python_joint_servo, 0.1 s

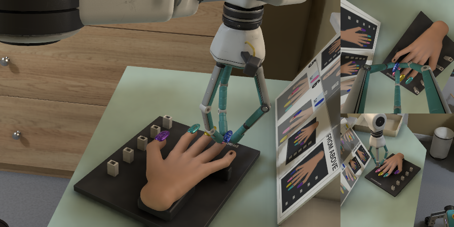R joints 100 30 -99 71 -85 84 66, 655 -113 81, -1 1 -100, -90 43 1, 14, tips 0 -15 200, 10 7 199, -11 7 199. Torso joints 259. Camera 513 -759 509, 6 86 -51, 100 -4 4
arm.servo_j([1.748, 0.524, -1.732, 1.238, -1.478, 1.462, 1.153])
arm.gripper.move(0.014)
arm.move_thumb(0.000, -0.015, 0.200)
arm.move_index(0.010, 0.007, 0.199)
arm.move_middle(-0.011, 0.007, 0.199)
torso.move(0.259)

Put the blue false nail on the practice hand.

arm.servo_j([1.736, 0.519, -1.738, 1.202, -1.487, 1.448, 1.248])
arm.gripper.move(0.000)
arm.move_thumb(0.000, -0.012, 0.199)
arm.move_index(0.009, 0.005, 0.199)
arm.move_middle(-0.010, 0.006, 0.199)
